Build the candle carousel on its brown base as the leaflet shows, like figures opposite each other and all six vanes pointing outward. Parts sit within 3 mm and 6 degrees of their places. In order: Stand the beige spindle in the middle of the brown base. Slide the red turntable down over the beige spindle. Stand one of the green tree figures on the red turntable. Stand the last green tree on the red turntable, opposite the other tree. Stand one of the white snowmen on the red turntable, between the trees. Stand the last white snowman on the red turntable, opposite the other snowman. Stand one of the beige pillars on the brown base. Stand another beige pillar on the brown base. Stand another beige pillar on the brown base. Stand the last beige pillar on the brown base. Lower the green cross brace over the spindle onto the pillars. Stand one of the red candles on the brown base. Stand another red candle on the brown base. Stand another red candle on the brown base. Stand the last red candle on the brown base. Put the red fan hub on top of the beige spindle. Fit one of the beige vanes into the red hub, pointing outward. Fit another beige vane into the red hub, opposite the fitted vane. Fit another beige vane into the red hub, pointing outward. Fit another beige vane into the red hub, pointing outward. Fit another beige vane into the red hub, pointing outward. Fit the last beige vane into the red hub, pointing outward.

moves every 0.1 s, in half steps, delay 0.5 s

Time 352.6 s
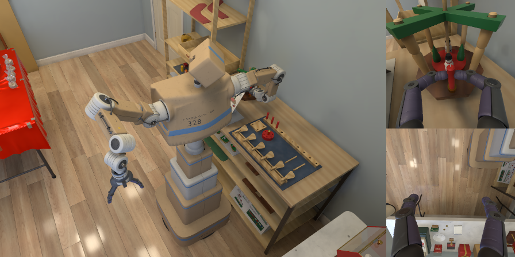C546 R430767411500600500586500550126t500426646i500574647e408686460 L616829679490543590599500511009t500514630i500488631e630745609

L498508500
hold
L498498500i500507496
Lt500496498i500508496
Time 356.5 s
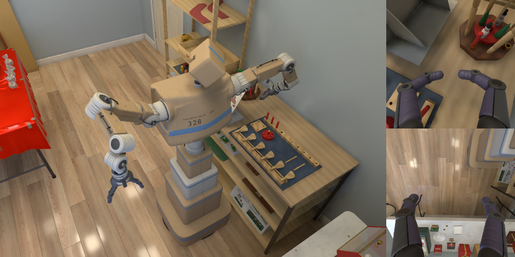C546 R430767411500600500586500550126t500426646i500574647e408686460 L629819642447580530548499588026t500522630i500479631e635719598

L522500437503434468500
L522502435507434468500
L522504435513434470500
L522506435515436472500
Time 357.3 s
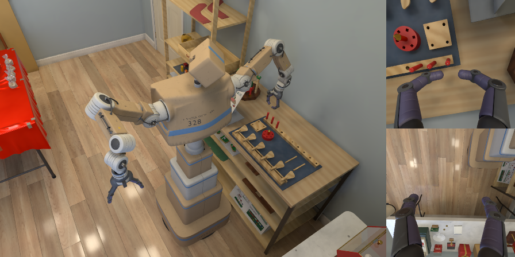C546 R430767411500600500586500550126t500426646i500574647e408686460 L640819615484598493457499590026t500522630i500479631e619704614

L523518443524444485500
L517518454522454489500
L509512470514470494500
L504506486508484498500
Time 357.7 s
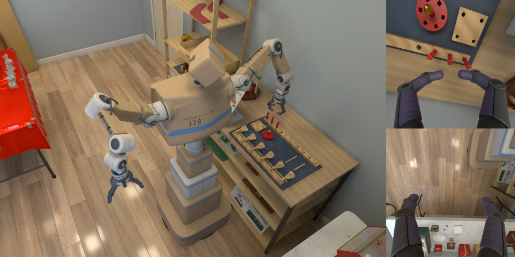C546 R430768411500600500586500550126t500426646i500574647e408686460 L646822602503600504421500562026t500522630i500479631e618704616

L500502494504492500500
L500502498504496500500
hold
hold
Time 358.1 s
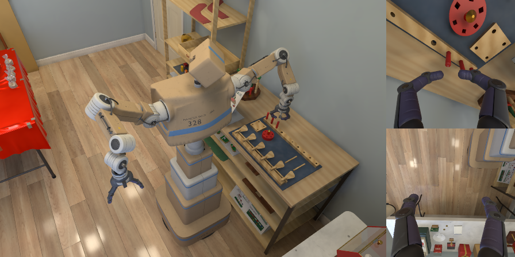C546 R431768411500600500586500550126t500426646i500574647e408686460 L650826591507597522404500530026t500522630i500479631e628716609

hold
hold
hold
L498504502t500498500i500501500
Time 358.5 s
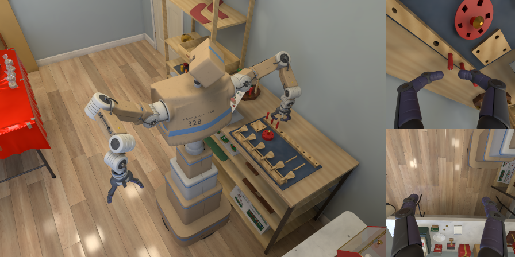C546 R430767411500600500586500550126t500426646i500574647e408686460 L651827590506597525403500524026t500522630i500479631e631721607

L498510504
L500522508
L502530510
L500534510
L500530510
L500520508
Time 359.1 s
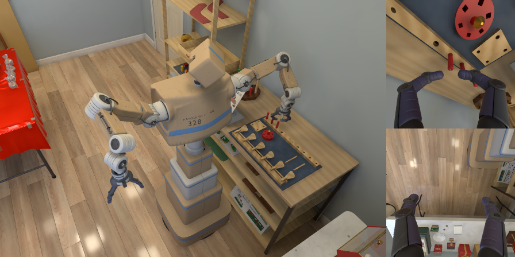C546 R430767411500600500586500550126t500426646i500574647e408686460 L651828590506597525403500524025t500521630i500480631e631722607

L498512506
hold
L498500502
hold
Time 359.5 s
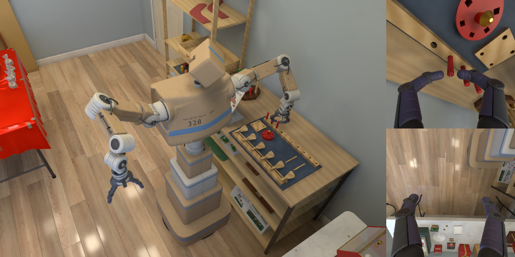C546 R430767411500600500586500550126t500426646i500574647e408686460 L651834592506597525403500524023t500520630i500480631e632725606

hold
hold
Lt500496500i500505500
hold
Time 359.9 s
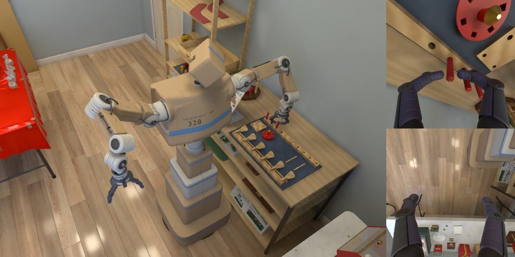C546 R430767411500600500586500550126t500426646i500574647e408686460 L652837593506597525403500524023t500520630i500480631e633727606

Lt500496500i500505500
Lt500497500i500505500
Lt500497500i500505500
Lt500497500i500505500
Lt500500499i500502499
Lt500498497i500506496
Lt500495496i500509494
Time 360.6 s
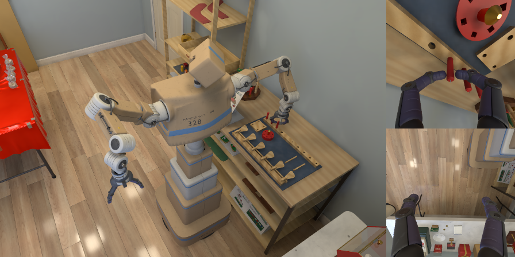C546 R430767411500600500586500550126t500426646i500574647e408686460 L652837593506597525403500524014t500516630i500485631e633727606

hold
Lt500494497i500509495
hold
hold
L498496500
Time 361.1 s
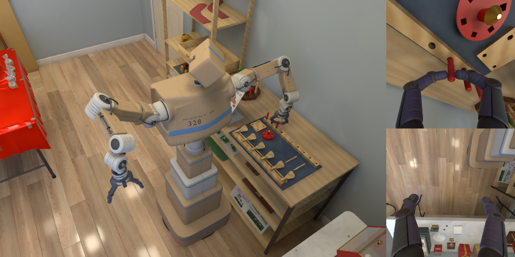C546 R430768411500600500586500550126t500426646i500574647e408686460 L652837593506597525403500524010t500515630i500488630e633727606

L498492500
L498486502
L498482502
L498478502
L498476500
L498474502
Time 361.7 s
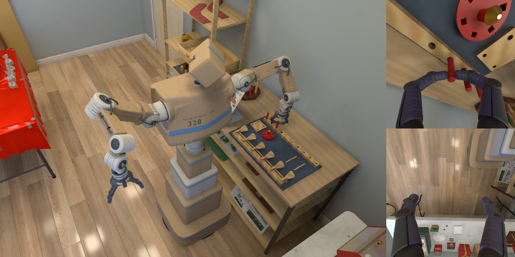C546 R430767411500600500586500550126t500426646i500574647e408686460 L652837592506597525403500524009t500514629i500488630e633727606

L498474500
L498472500
L500466502
L498450502
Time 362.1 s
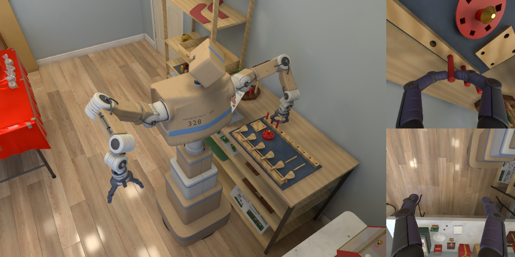C546 R430767411500600500586500550126t500426646i500574647e408686460 L652833593506597525403500525009t500514629i500488630e632725606

L498432502
L498408500
L498392502
L498388502e462422501
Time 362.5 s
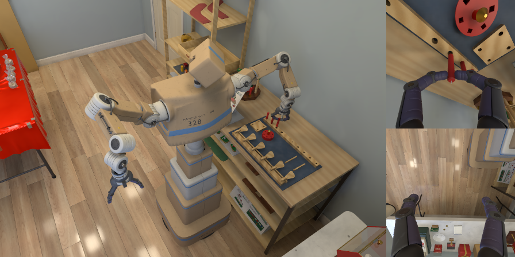C546 R430767411500600500586500550126t500426646i500574647e408686460 L652828592506597525403500524009t500514629i500488630e631721607

L498400502e464416487
L498428500e474436483
L500452500
L500476502
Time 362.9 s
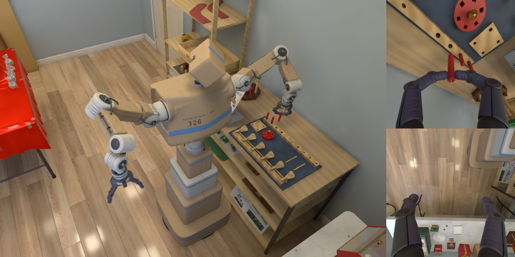C546 R430767411500600500586500550126t500426646i500574647e408686460 L652813592507597525403500525009t500514629i500488630e627713609

hold
hold
hold
hold
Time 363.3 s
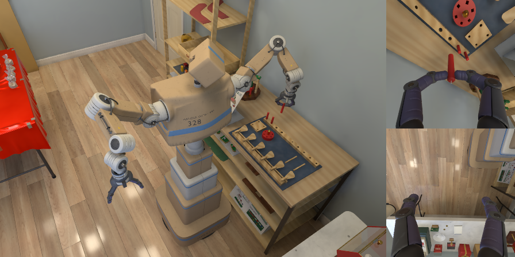C546 R430768411500600500586500550126t500426646i500574647e408686460 L651795592507596525403500525009t500514629i500488630e620698609

B495499500
B486497500
B475494500
B466492500
L494496504 B456490500
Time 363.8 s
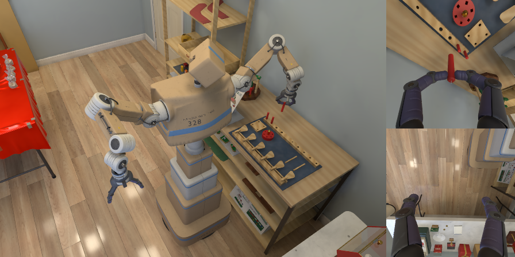C546 R430767411500600500586500550126t500426646i500574647e408686460 L652794593506597525403500524009t500514629i500488630e618696609

B448488500
B442487500
B436485500
B431484500
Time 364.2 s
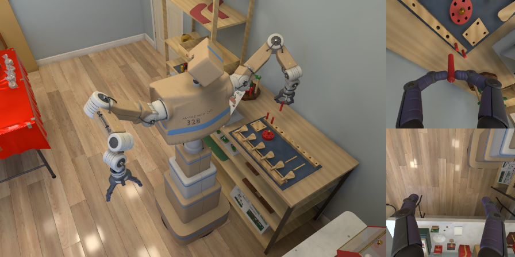C546 R427767414500600501586500550126t500426646i500574647e404686465 L649794596506597525403500524009t500514629i500488630e614696613

B429484500
B429484500
B432484500
B434485500
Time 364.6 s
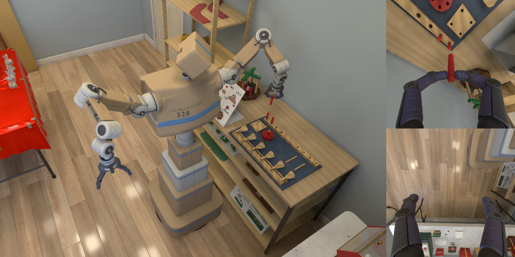C546 R413767430500600500586500550126t500426646i500574647e390686480 L634794611506597525403500524009t500514629i500488630e600696628

B439486500
B444487500
B452489500
B460491500
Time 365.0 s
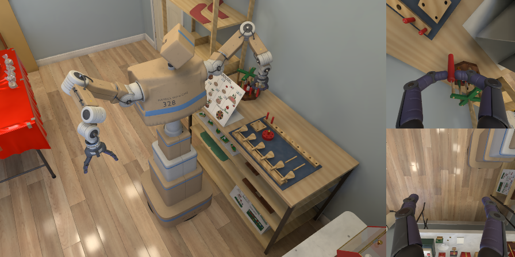C546 R392767452500600500586500550126t500426646i500574647e370686501 L614794633506597525403500524009t500514629i500488630e581696649

B469493501
B480495501
hold
hold
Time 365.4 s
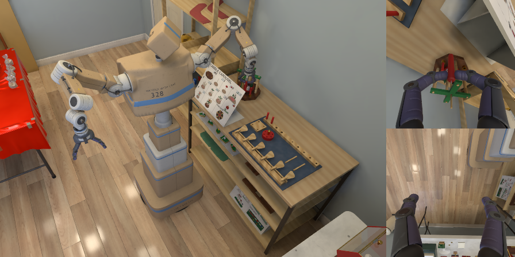C546 R375767470500600500586500550126t500426646i500574647e353686519 L596794652506597525403500524009t500514629i500488630e563696667

hold
hold
hold
hold
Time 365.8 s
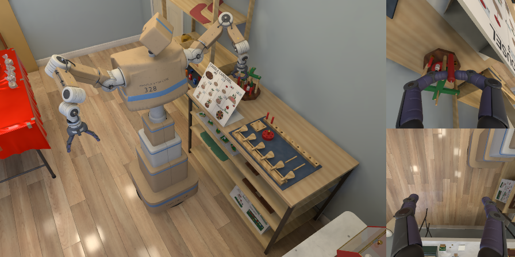C546 R365767481500600500586500551126t500426646i500574647e343686529 L586794662506597525403500524009t500514629i500488630e554696678

L498500510500506500500
L500504516500516500500
L501510530500530500500
L501514544500542500500
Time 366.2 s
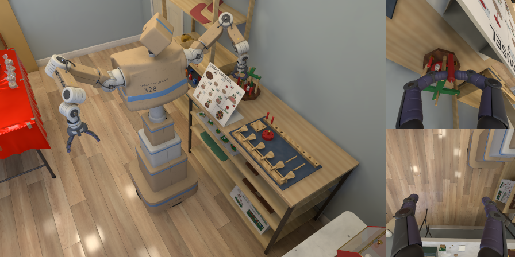C546 R366768480500600501586500551126t500426646i500574647e343686529 L587794662506597525403500524009t500514629i500488630e553696678

L503518558500554500500
L504520566500562500500
L504518568500564500500
L504514570502566500500
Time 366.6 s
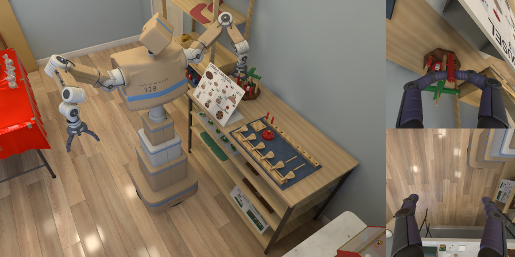C546 R365768480500600500586500551126t500426646i500574647e343686529 L587794663507597525404500529009t500514629i500488630e552696679

L504516570502566498500
L504522566500562500500
L503538556500554500500
L503554548500546500500
